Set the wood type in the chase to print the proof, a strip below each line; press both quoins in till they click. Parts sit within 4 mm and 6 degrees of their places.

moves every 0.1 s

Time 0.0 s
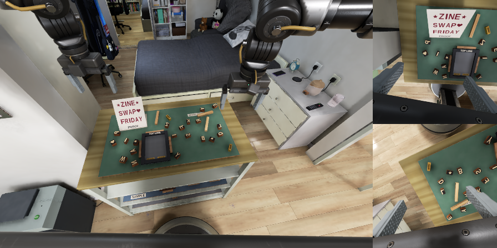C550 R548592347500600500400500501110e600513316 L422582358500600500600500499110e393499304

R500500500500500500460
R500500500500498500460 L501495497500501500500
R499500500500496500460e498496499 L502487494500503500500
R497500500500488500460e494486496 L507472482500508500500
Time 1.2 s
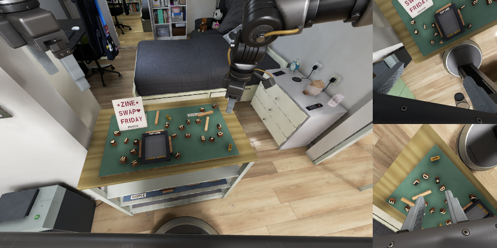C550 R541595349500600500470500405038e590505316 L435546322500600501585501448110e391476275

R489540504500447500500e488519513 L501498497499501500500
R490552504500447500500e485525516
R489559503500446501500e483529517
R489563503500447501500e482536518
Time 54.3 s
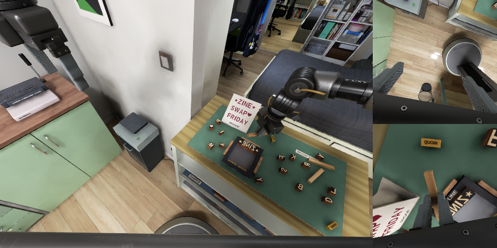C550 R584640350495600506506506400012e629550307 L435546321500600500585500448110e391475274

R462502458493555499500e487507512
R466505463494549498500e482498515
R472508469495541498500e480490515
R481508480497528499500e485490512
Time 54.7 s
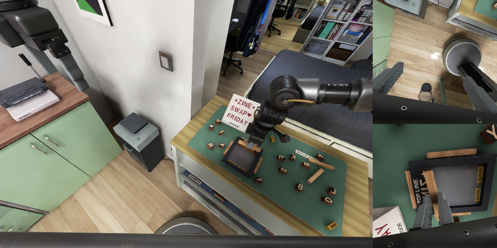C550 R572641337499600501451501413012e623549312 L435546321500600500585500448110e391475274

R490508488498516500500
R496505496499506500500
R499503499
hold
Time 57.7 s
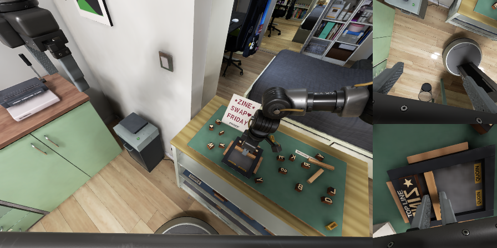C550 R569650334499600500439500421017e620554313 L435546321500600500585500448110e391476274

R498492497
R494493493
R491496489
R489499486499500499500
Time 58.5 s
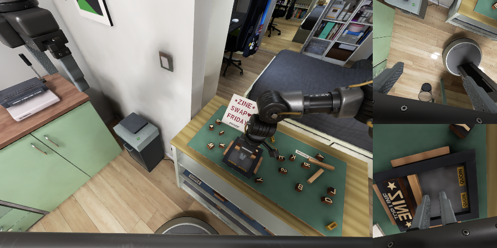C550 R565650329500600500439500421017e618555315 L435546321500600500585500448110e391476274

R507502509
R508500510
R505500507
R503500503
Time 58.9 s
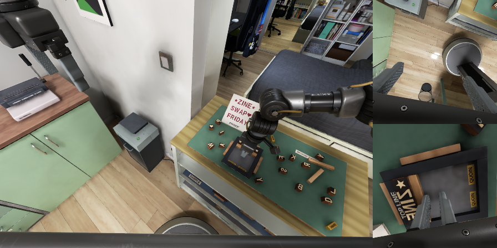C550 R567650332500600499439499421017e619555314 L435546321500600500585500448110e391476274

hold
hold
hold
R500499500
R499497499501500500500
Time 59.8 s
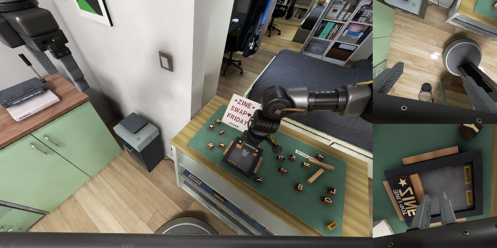C550 R567647331500600500441499420017e620552314 L435546321500600500585500448110e391476274

R520480489500471500500e520480486
R529484484500460500500e527483479
R535491481500451500500
R537497481500447500500
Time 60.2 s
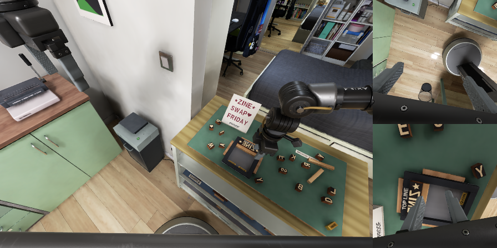C550 R578640326499600500488500401038e630546306 L435546321500600500585500448110e391476274

R538501480500445500500
R539501479500444500500
R539501479500444500500e529498464
R537503480500446500500e526499465
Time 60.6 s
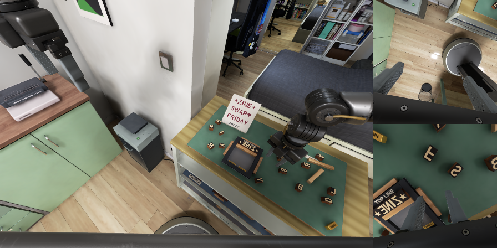C550 R591640319499600500551500414038e642546292 L435546321500600500585500448110e391476274

R532507483500453500500e520502470
R525511486500462500500
R516512492500475500500
R509509496500487500500
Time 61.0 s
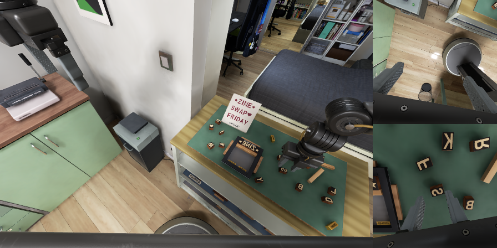C550 R603643312499600499592500461038e649547282 L435546321500600500585500448110e391475274

R503505499
hold
hold
hold
R499503500
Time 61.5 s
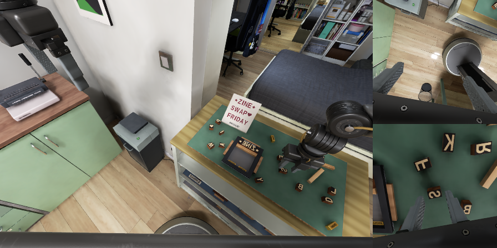C550 R604645312499600499593500464038e649548282 L435546321500600500585500448110e391475274

R499506500
R499510499
R500511499
R500510499
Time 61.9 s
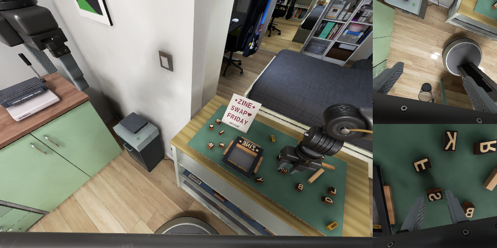C550 R604648312499600499593500464038e649550283 L435546321500600500585500448110e391475274

R500506500
hold
hold
hold
R500500500500500500476
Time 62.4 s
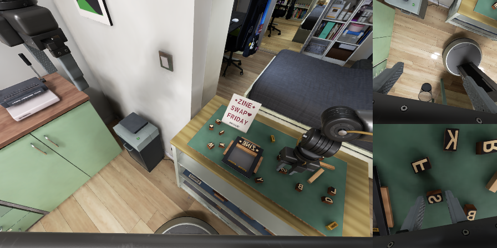C550 R604650312499600499593500464038e649551283 L435546321500600500585500448110e391475274

hold
hold
hold
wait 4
R500495500
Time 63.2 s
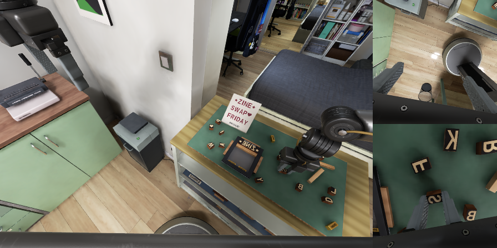C550 R604650312499600499593500464026e649551283 L435546321500600500585500448110e391475274

R500490500
R498483501501498500500
R495479502500495500500
R488479506500485500500
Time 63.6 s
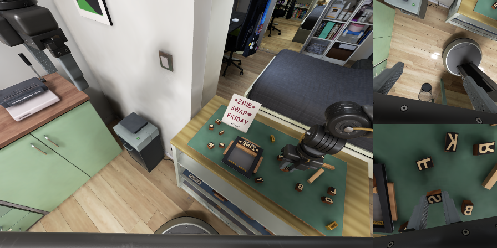C550 R604645312499600500594501465026e649548282 L435546321500600500585500448110e391475274

R479484511500473500500
R469491516500460500500e479490532
R462496521500451500500e470491541
R459499522500447500500e466494542
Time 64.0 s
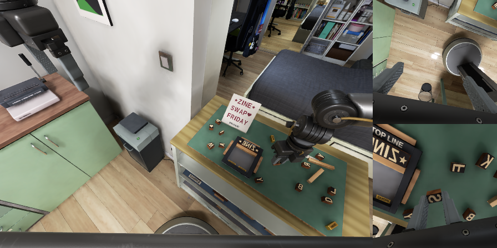C550 R592640318500600500599500516026e641544293 L435546321500600500585500448110e391475274

R459501521500447500500e467497538
R464503518501453500500
R471505514501462501500
R482506509500476501500
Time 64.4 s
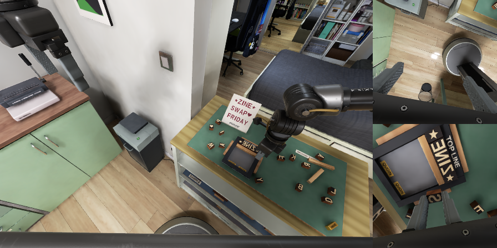C550 R580640324500600500574500567026e629544306 L435546321500600500585500448110e391475274

R490506505500487500500
R497503502500495500500
hold
hold
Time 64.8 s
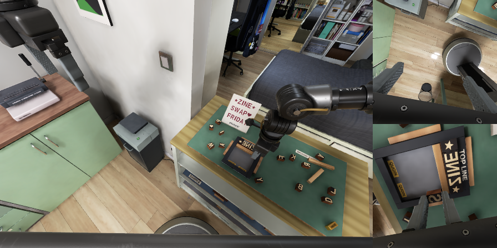C550 R576642326500600500561501580026e627545309 L435546321500600500585500448110e391475274

hold
R501503499
R501507499
R501511499
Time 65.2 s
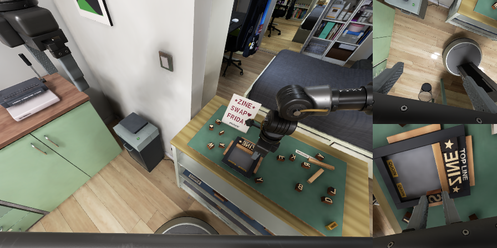C550 R576643326499600500561501579026e627546309 L435546321500600500585500448110e391475274

R500513500
R500512500
R501510501
R503506500
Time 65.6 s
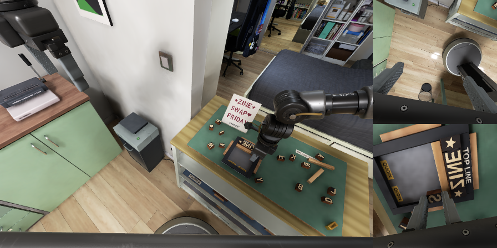C550 R576648326499600499561501579026e626549309 L435546321500600500585500448110e391475274

R503503500
R503501499
hold
hold
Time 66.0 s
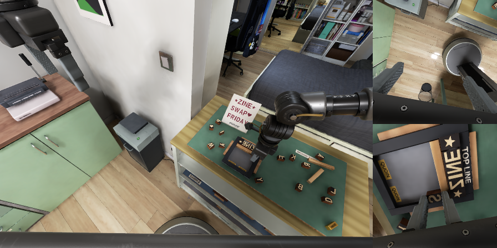C550 R577648326499600500561501579026e627550308 L435546321500600500585500448110e391475274

R500500500500500500500
hold
hold
hold
R500500500500500500510
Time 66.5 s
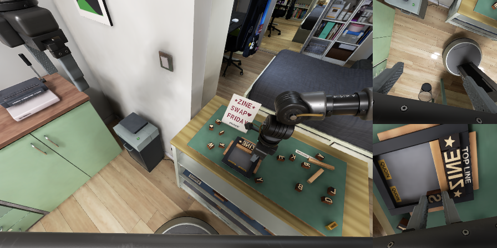C550 R577648326499600500561501579026e627550308 L435546321500600500585500448110e391475274

R500500500500500500505
hold
hold
hold
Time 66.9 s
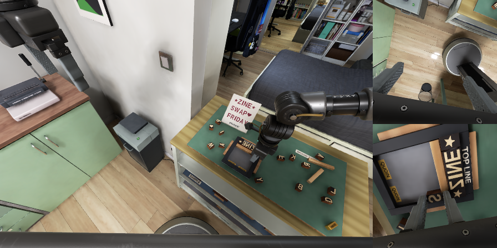C550 R577649326499600500561501579031e627550308 L435546321500600500585500448110e391475274

hold
R500498500
R500494500
R495488501500501499500
R484481505500504499500
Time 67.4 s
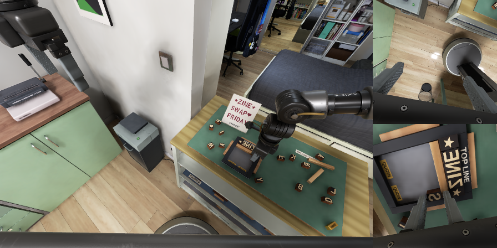C550 R576646327499600500561500579031e627548309 L435546321500600500585500448110e391475274

R468479511500508500507
R450482518500512500500
R436489523500515500500
R428495525499517500500e431497535
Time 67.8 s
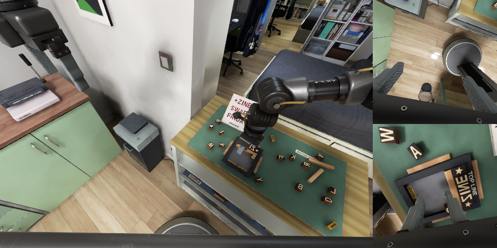C550 R558639333500600500572500569038e612545319 L435546321500600500585500448110e391475274

R431502524499516500500e434502529
R439508521500514500500
R453513515501511500500
R471514509501507500500
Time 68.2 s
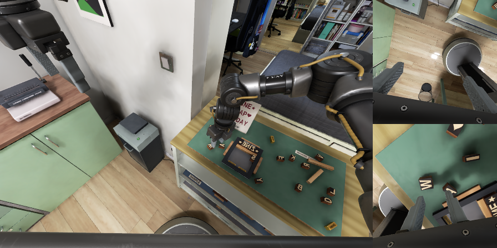C550 R536642340500600499583501555038e588548328 L435547321500600500585500448110e391476274

R486510506501504500500
hold
R500502501
hold
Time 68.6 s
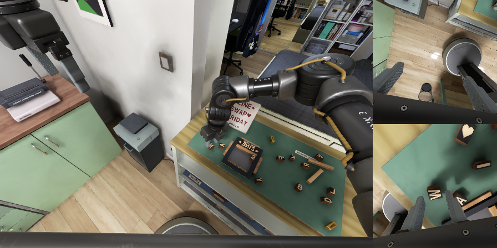C550 R530645342500600500586500551038e583551329 L435547321500600500585500448110e391476274

hold
R500502500
R500506500
R500510499500501500500
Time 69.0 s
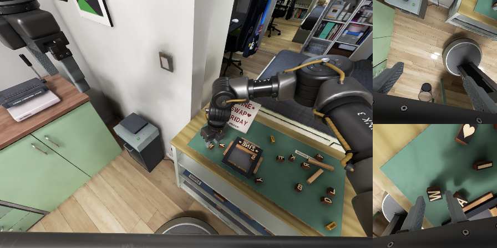C550 R530647342500600500586500551038e583552329 L435547321500600500585500448110e391476274

R500512499
R500510500
R500506500
R500502500
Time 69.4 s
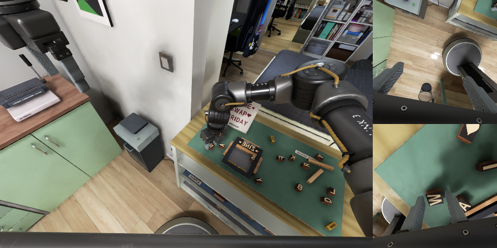C550 R530650342500600500587500550038e583554329 L435547321500600500585500448110e391476274

hold
hold
R500500500500500501476
hold
R501500500500500500500
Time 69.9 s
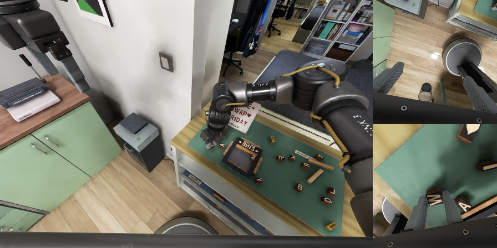C550 R530651342499600500587501550026e584555328 L435547321500600500585500448110e391476274

hold
hold
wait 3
R500495500
R500489500
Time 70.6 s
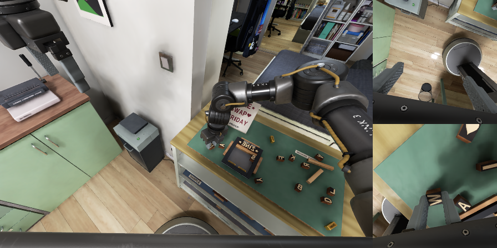C550 R531650342500600500587500550026e583554329 L435547321500600500585500448110e391476274

R501481500500502500500
R503477499500507500500
R509478497500517500500e509480497
R515483495499528500500e514480496
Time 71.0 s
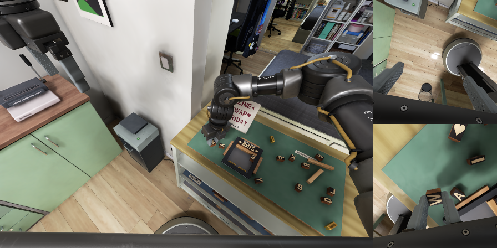C550 R531643342500600500589500545026e586548328 L435547321500600500585500448110e391476274

R521490493499539500500e521489495 Le501501499
R525495491499548500500e526501493
R528499491500553500500e528499492
R528502491500553500500e526496491
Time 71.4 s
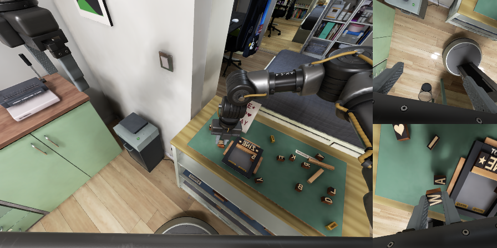C550 R540639339499600500600501491026e595545326 L435546321500600500585500448110e391476274

R529500492500554499500e526496490 Le500500500
R528499491499555499500e527501490
R528499491499555500500e529505488
R528502490499555500500e529505487
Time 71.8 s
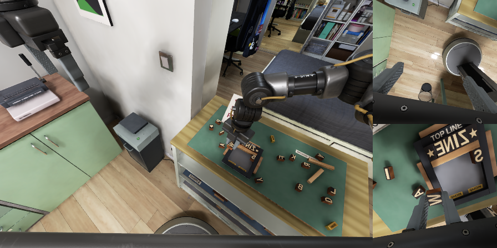C550 R552639335500600500560500420026e606545322 L435546321500600500585500448110e391475274

R529500491500554500500e524494487
R528500491500554499500e524494487
R527499491500554499500e525498486
R527502491499553500500e526504484
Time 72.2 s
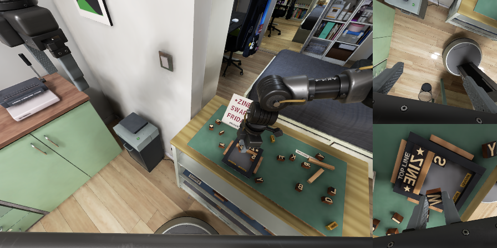C550 R562639332500600500500500400026e616544316 L435546321500600500585500448110e391475274

R523504493500545500500
R519508494500536500500
R511508496500522500500
R506507498500512500500
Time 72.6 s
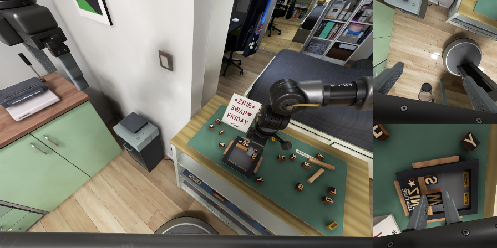C550 R571640330500600500445500416026e623546311 L435545321500600500585500448110e391475274

R502504500500505500500
R500501500
hold
hold
hold
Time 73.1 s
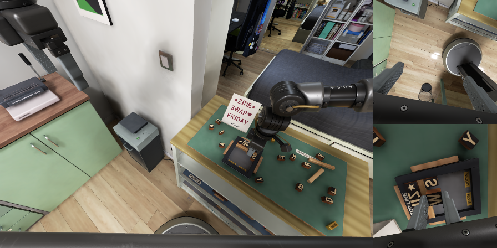C550 R572642329499600500439500420026e623547311 L435545321500600500585500448110e391475274

R500503500
R500507501
R500511501
R500513500
